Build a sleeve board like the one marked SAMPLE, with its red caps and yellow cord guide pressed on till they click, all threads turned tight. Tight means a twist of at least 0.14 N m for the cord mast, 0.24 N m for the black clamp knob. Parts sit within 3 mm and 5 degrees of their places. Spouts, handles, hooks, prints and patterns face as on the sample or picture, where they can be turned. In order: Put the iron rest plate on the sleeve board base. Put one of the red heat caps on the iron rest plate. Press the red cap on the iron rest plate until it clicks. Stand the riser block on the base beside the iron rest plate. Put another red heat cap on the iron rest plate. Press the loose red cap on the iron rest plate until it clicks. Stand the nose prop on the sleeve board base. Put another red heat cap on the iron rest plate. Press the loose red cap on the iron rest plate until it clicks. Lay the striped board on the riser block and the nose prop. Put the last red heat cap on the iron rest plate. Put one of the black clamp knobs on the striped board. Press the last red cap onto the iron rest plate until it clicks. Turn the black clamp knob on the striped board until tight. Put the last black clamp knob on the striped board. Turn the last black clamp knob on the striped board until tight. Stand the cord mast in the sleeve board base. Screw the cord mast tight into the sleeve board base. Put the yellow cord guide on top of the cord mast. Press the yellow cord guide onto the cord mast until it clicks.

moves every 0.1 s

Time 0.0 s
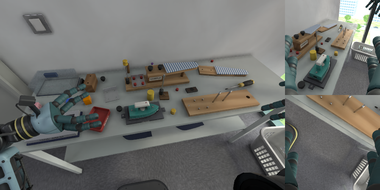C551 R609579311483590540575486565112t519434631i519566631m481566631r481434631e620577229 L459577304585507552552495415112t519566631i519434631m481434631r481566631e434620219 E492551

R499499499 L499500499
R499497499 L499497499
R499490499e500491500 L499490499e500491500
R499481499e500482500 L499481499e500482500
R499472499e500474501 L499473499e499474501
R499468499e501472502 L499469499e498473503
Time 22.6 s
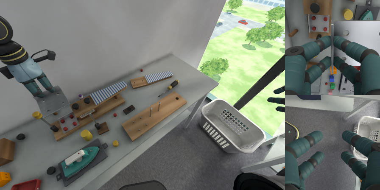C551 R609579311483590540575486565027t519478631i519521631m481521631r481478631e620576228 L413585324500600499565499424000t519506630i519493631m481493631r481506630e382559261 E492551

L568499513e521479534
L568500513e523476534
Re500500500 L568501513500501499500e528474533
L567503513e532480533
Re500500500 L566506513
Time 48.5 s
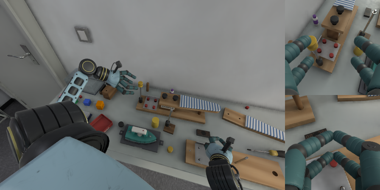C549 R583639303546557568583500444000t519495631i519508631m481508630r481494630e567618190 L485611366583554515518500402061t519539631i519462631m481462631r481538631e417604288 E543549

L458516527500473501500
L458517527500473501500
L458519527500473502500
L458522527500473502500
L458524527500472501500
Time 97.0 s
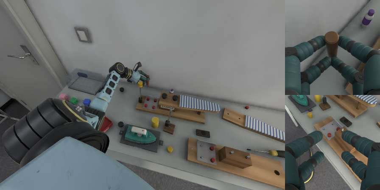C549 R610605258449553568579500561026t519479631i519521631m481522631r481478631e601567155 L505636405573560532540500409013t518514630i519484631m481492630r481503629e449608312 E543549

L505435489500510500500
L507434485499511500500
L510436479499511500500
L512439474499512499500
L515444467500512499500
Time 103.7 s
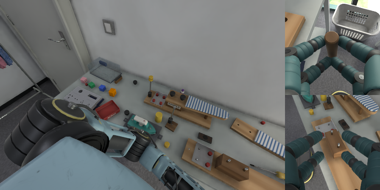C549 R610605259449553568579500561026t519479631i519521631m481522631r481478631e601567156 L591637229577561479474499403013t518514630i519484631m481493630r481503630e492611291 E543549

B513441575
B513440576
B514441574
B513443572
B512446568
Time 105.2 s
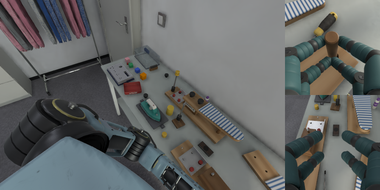C549 R610605259449553568579500561026t519479631i519521631m481522631r481478631e601567155 L591637229577561479474499403013t518514630i519484631m481493630r481503630e492611291 E543549

hold
hold
E494501
E474503
E443508
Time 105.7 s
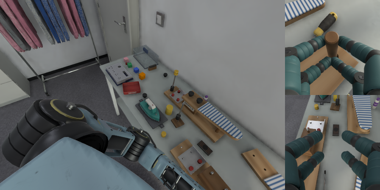C549 R609605262447553566578500563026t519479631i519521631m481522631r481478631e602567158 L591637231577561481477499403013t518514630i519484631m481493630r481503630e490611291 E542549

E408513
E378517
E359520
Lm500515492r500486492 E354521
Lm500514492r500487492 E363520
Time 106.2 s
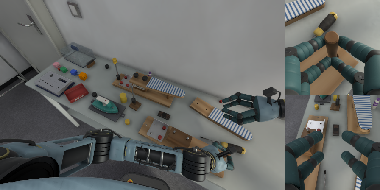C554 R573603318419553525529500596026t519479631i519521631m481522631r481478631e626566229 L575636283575561527535499406013t518514630i519484631m481493630r481503630e458609276 E507554

Lt500489496i500519491 E386516
Lm500513492 E419511
Lr500488492
Li500519492m500512493
Lm500512493r500489492
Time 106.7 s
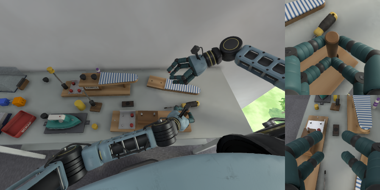C558 R532602342416553490488500599026t519479631i519521631m481522631r481478631e616565281 L548635310557561555570499429013t518514630i519485630m481493629r481503629e444608256 E484557

Lm500511493
Lr500489493
Lm500510494r500490494
hold
L501501498500501500500m500511494r500489494
L503504498501502500500
L507511498501504500500m500512495r500488494
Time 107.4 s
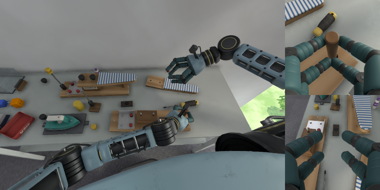C558 R531602342416553489487500599026t519479631i519521631m481522631r481478631e616565282 L548635310557561556570499429013t518514630i519485630m481492628r481504628e444608256 E483557

L510520499502505500500m500513495r500487494
L510525499502505501500
L507522498502504500500m500514494
L503515498r500486493
L500507498500501500500
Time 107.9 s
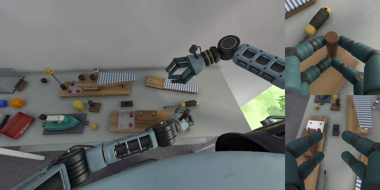C558 R531602342416553489487500599026t519479631i519521631m481522631r481478631e616565282 L552644310560559553566501425013t518514630i519485630m481493629r481504629e446609255 E483557

Lm500514493
hold
L500499499
hold
L499500499
L498501501
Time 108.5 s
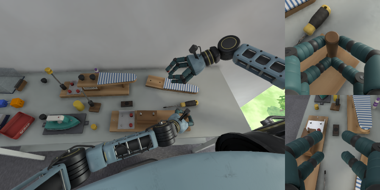C558 R531602342416553489487500599026t519479631i519521631m481522631r481478631e616565282 L552645310560560553566501425013t518514630i519485630m481493629r481504629e447609255 E483557

L497503502499500501500
L498505502
L499506500e501498504
L499506499
L499505499
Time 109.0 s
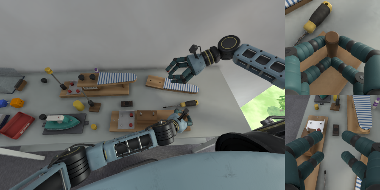C558 R531602342416553489487500599026t519479631i519521631m481522631r481478631e616564282 L551647311559561553566501425013t518514630i519485630m481493629r481504629e447608256 E483557

hold
hold
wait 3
L499499498
hold
hold
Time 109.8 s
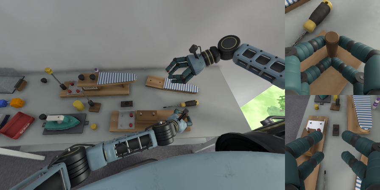C558 R531602342416553489487500599026t519479631i519521631m481522631r481478631e616564282 L551648311559561552566501425013t518514630i519485630m481493629r481504629e447608255 E483557

hold
L499502498t500485494i500523489m500520490r500481489
L499504498t500477488i500535478m500531479r500470478
L499507499t500472484i500540471m500536472r500465471
L499508499i500541471
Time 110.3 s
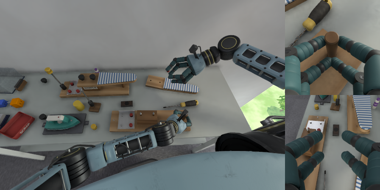C558 R531602342416553489487500599026t519479631i519521631m481522631r481478631e616564282 L551649311559561553566501425012t518513630i519485630m481494629r481503629e447608255 E483557

L499508499m500536471r500465470
L499508499
L499509499
L499510499
hold
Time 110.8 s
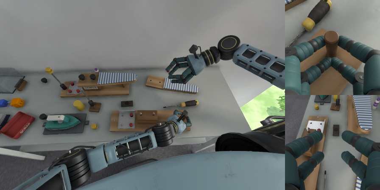C558 R531602342416553489487500599026t519479631i519521631m481522631r481478631e616565283 L552650312560560553565501424012t519512630i519485630m481494629r481503628e448609255 E483557

hold
hold
R500500504500501500500 L498506499
R500500510500503500500 L498502499
R502501523500509500500 L498501499
R503502534500515499500 L499499499t500479489i500533480m500529480r500472479
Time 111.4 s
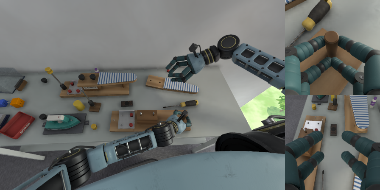C558 R531602346415553492491500600026t519478631i519521631m481522631r481478631e615567284 L551650311560560553566501425012t519513630i519485630m481494629r481503628e447609254 E483557

R505504540500521499500 L499499499t500492497i500512495m500511495r500489494
R505506540500524499500 L499499499t500501500i500499500m500499500r500501500
R507508537500526499500 Lt500503500i500497500m500497500r500503500
R507510533501526499500 L499498499t500505500i500496500m500495500r500505500
R508512529500527499500 L499496499t500507500i500494500m500491500r500513501
